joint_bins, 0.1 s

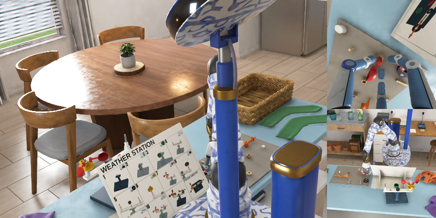R joints 50 32 6 122 -8 26 -39, 328 -273 45, -1 0 -100, 100 0 -1, 34, tips 0 -25 147, 22 13 146, -21 12 147. Torso joints 583. Base. Camera -594 828 1048, 67 -60 -43, -70 -71 -10

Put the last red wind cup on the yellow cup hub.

128 128 128 128 128 128 128 42 128 128 128 128 128 128 128 128 128 128 128 128 128
